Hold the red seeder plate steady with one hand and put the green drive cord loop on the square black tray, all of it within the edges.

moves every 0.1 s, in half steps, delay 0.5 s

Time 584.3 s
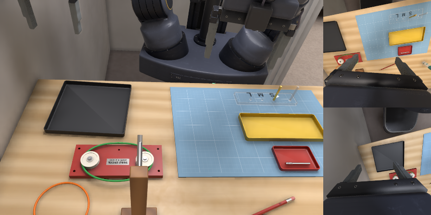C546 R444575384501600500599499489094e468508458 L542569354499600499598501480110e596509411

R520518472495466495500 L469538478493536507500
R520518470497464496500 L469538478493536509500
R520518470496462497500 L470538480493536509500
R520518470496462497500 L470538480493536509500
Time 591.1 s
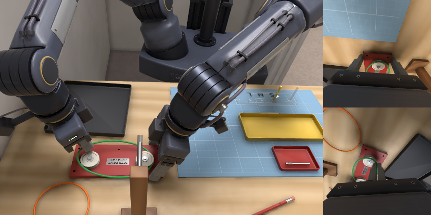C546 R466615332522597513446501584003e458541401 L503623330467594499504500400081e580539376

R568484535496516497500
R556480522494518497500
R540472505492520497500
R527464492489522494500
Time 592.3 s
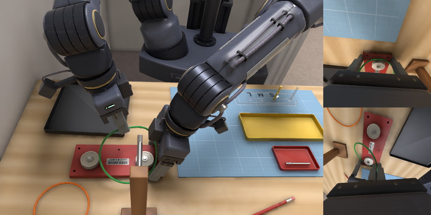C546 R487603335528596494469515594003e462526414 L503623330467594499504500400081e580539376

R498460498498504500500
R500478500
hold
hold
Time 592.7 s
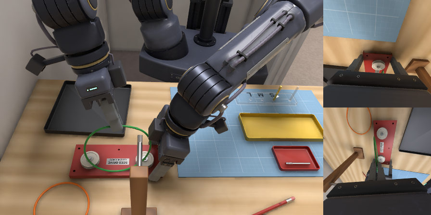C546 R485592328528594478491525596003e463522418 L503623330467594499504500400081e580539376

hold
hold
hold
R487500524504500501500
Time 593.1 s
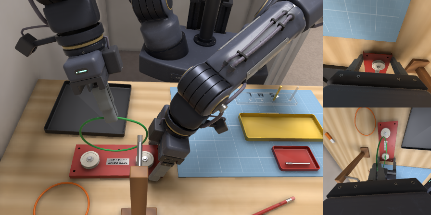C546 R484584326527593475496527596003e464521419 L503623330467594499504500400081e580539376

R469502548506500501500
R450506572508500501500
R440508585512500502500
R433508592514500500500
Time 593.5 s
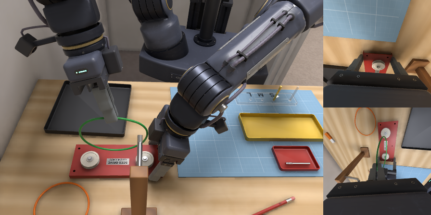C546 R484584326527593475496527596003e464521418 L503623330467594499504500400081e580539376

R435510592512500500500
R447512578510498501500
R461516563510500501500
R475528555510500501500
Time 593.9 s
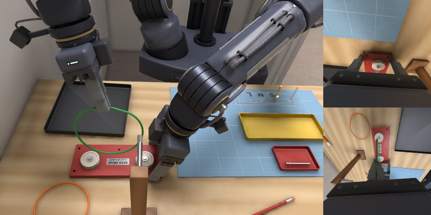C546 R478585334526594478496524597003e462519425 L503623330467594499504500400081e580539376

R487542553508500501500
R494550562506500501500
R496554576506500501500
R497556580506500501500
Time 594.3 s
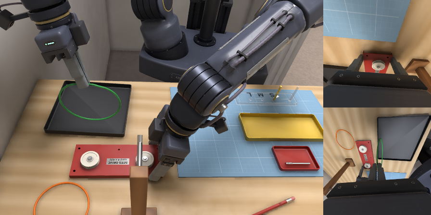C546 R465587352526595486496516599003e459515437 L503623330467594499504500400081e580539376

R500560579508500501500
R499564566510500501500
R499564554510500501500
R499558536508500501500
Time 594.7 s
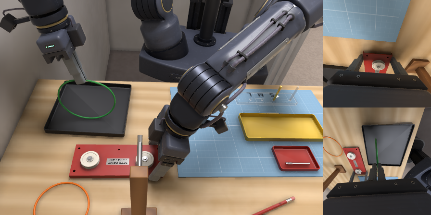C546 R460596364526596492496510599003e459514442 L503623330467594499504500400081e580539376

R501552526506500501500
R500540514
R501530506
R502516502
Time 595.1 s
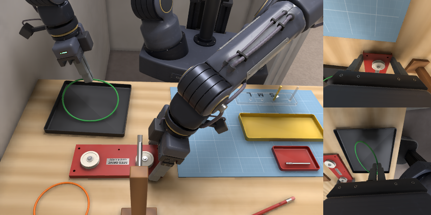C546 R460609380526597497496504600003e460513448 L503623330467594499504500400081e580539376

hold
R502498500500500500500
hold
hold
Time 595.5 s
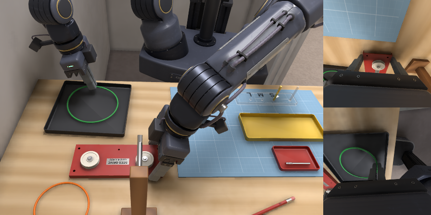C546 R459620385525597501496500600003e458514445 L503623330467594499504500400081e580539376

R502498502500500500515 L502498500500500500529
hold
hold
hold
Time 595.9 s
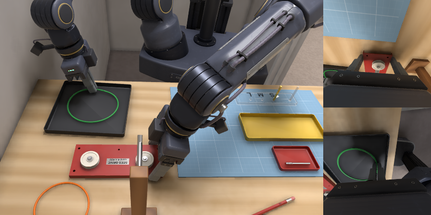C546 R459623386525597501496500600003e457515444 L503623330467594499504500400081e580539376

hold
hold
R502494500 L504496503
R502474500 L510476501
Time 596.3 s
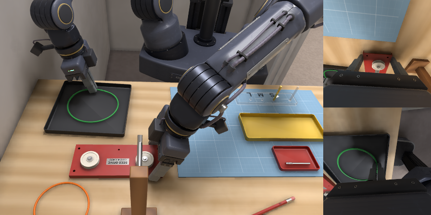C546 R459623386526597502496500600003e457515443 L503623330467594499504500400085e580539376

R504448501 L520452503
R504418501 L528426502
R504404499 L532414502
R502414500 L528420502
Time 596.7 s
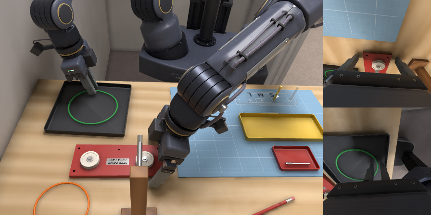C546 R459623386526597502496500600018e457515443 L503623330467594499504500400110e580539376

R502442500500500498500 L522444503
R502468500 L512472502
hold
L502498502
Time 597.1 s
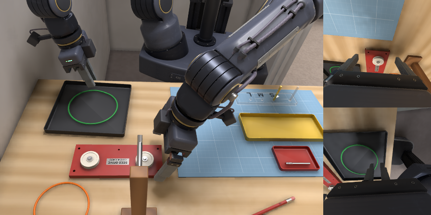C546 R459613385525597501496500600018e460513448 L506615330467594499504500400110e583535378

hold
hold
hold
hold
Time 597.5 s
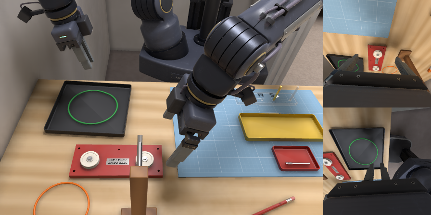C546 R460600385526597501496500600018e464510453 L510602330467594499504500400110e587530382

hold
hold
hold
hold
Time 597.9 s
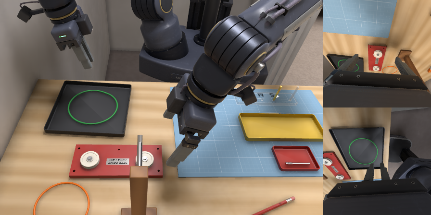C546 R460600385526597501496500600018e464510453 L511602330467594499504500400110e587530382

hold
hold
hold
hold
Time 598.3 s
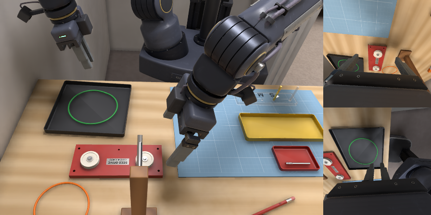C546 R460600385526596501496500600018e464510453 L511602330467594499504500400110e587530382

hold
